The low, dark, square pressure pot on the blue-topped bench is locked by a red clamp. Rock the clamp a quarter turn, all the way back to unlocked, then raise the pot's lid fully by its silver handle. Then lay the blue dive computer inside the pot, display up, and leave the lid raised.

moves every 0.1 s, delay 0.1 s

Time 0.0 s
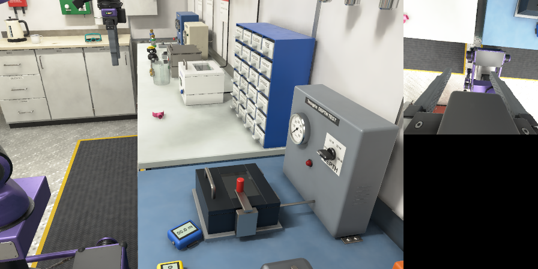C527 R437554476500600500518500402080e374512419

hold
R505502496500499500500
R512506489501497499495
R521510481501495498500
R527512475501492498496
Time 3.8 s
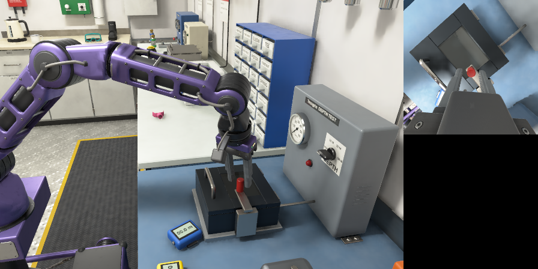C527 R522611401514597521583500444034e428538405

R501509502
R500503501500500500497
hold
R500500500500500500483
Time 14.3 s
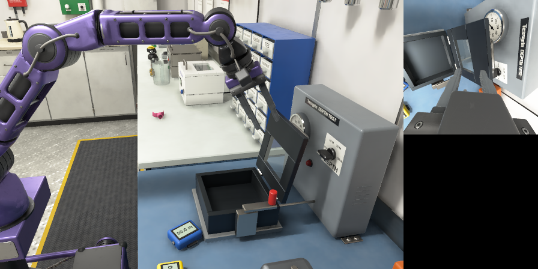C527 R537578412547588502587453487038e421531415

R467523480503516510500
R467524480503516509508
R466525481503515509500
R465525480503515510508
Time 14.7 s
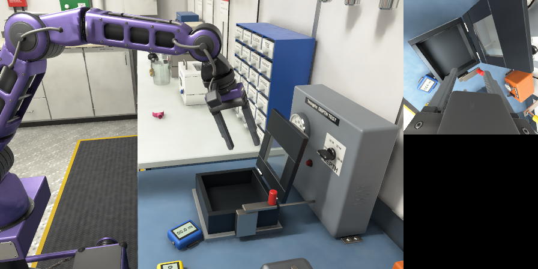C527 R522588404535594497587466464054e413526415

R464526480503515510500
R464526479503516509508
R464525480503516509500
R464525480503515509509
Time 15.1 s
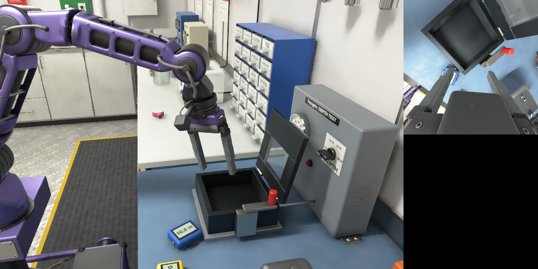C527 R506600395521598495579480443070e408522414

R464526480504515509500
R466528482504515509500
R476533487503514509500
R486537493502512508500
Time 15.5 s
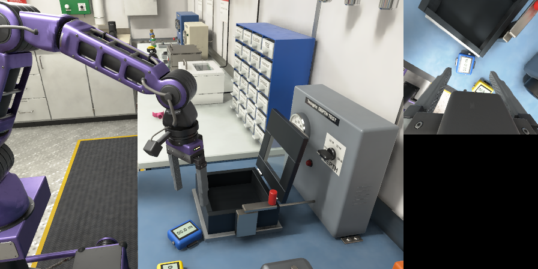C527 R491612387508600498566493425079e406521412

R494532498502509506500
R497522499501506503500
R499511500
hold
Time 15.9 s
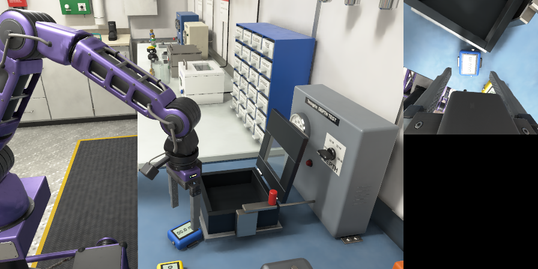C527 R488624386500600500556500417079e412524412

R501500500500500500500
hold
R500501500
R499509501500498500500
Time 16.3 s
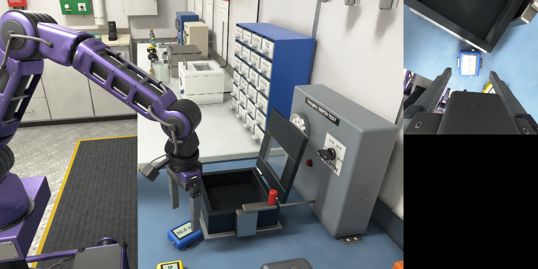C527 R488624386500600500556500417079e412525412

R498519502500496500500e507504503
R498526502500497500500e510506503
R499528501500498500500e511508501
R500524500
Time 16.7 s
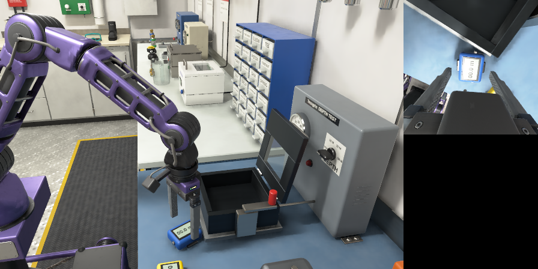C527 R488633387500600500560500420079e415526412

R500517500
R500508500
hold
hold
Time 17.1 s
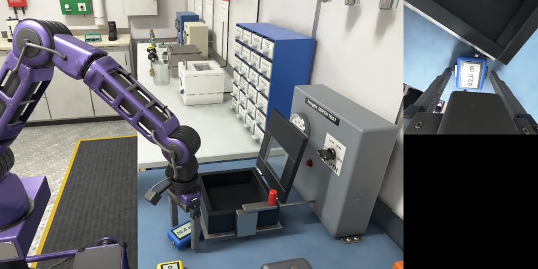C527 R488639387500600500560500420079e418529412

R499500500500500500460
R499500500500500500460
R500500500500500500460
R500500500500500500460
R500500500500500500490
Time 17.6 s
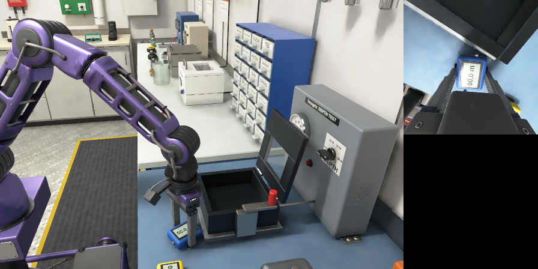C527 R488639387500600500560500420056e418529412

R500500500500500500490
R500500500500500500490
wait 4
R500492500
R500484500
R500477500
R500475500
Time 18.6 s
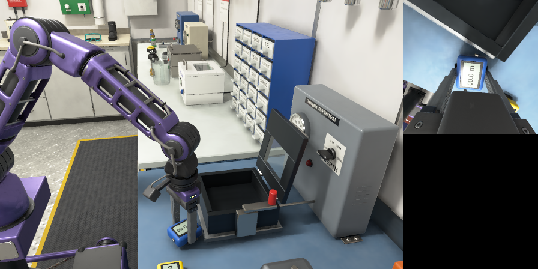C527 R488636387500600500560500420055e416528412

R501479500
R501485500
R500493500
hold
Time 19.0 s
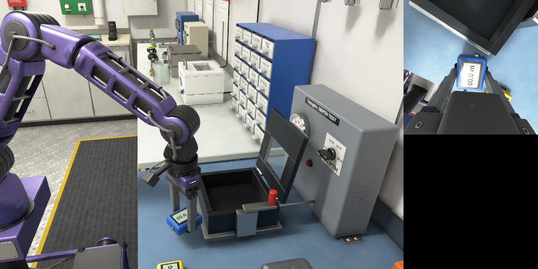C527 R488627387500600500560500420055e413525412

hold
R500490500
R501479501
R505470504
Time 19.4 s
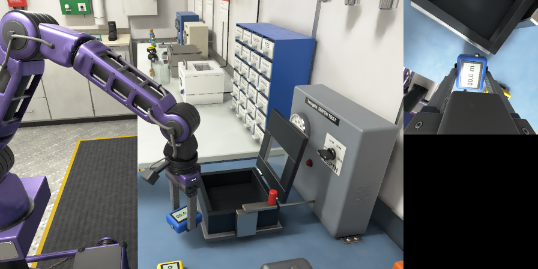C527 R488625387500600500560500420055e412525412

R511469509
R522478519
R532491527
R537499530
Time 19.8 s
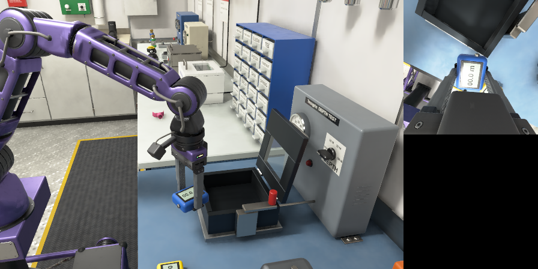C527 R493613391500600500560500420055e412525413

R537500531
R536502531
R534506529
R527519522
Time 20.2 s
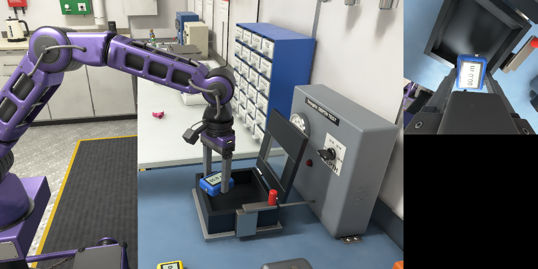C527 R509613405500600500560500420055e424534417

R517532513
R508535506e512514507
R503530503
R501522501
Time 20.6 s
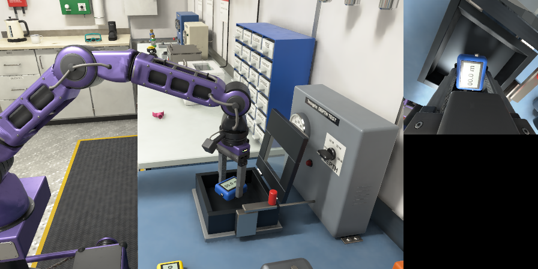C527 R518625411500600500560500420055e433544420

R500515500
R500508500
R500502500
hold
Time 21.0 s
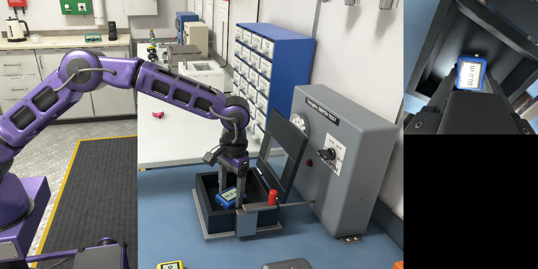C527 R518632412500600500560500420055e434545421

hold
R500501500500500500521
hold
hold
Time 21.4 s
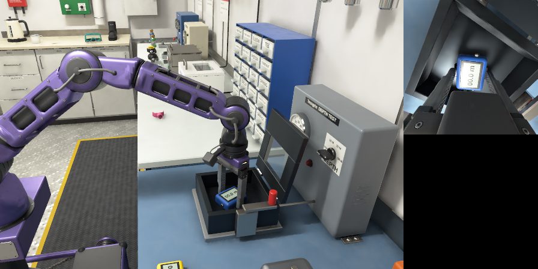C527 R518632412500600500560500420069e434545421

hold
R500495500
R500485500
R500474500
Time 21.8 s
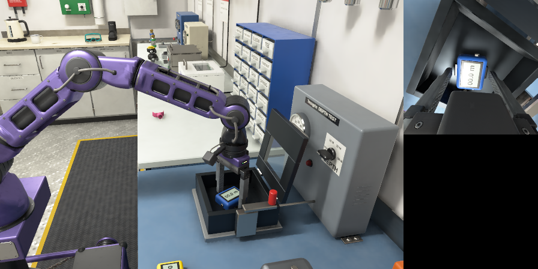C527 R518631412500600500560500420076e434545421

R500464500
R495458499
R489455497
R484458496
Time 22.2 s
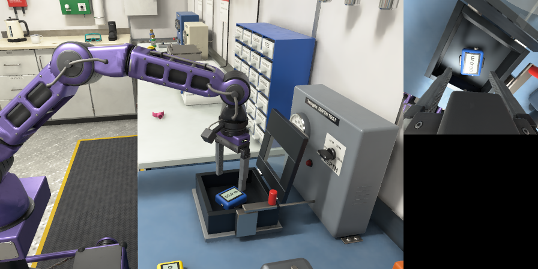C527 R517614411500600500560500420076e431541420

R482463496
R484471497
R488479498
R493488499
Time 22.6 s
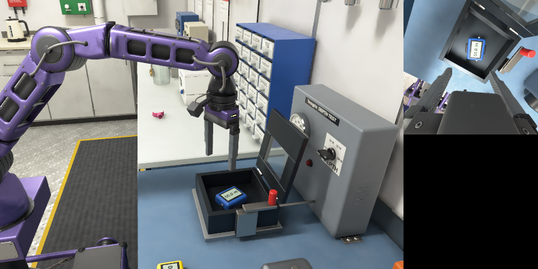C527 R510599410500600500560500420076e423533419

hold
hold
R501500500
hold
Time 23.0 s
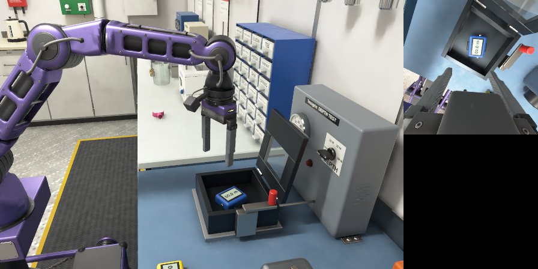C527 R509597410500600500560500420076e421532419

R500500500
hold
hold
hold
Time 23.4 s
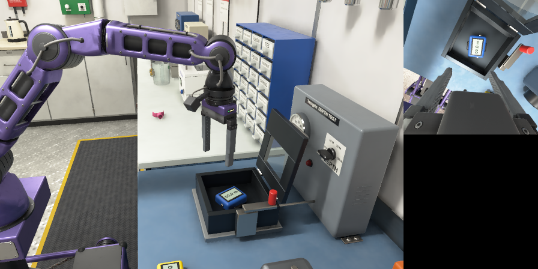C527 R509597410500600500560500420076e421532419

hold
hold
hold
hold
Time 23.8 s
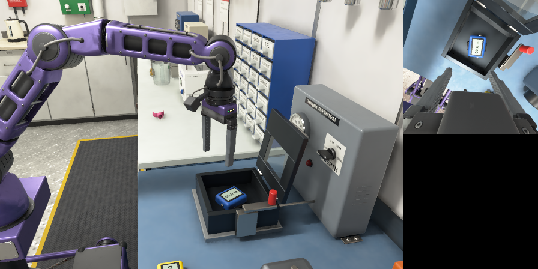C527 R509597410500600500560500420076e421532419

done
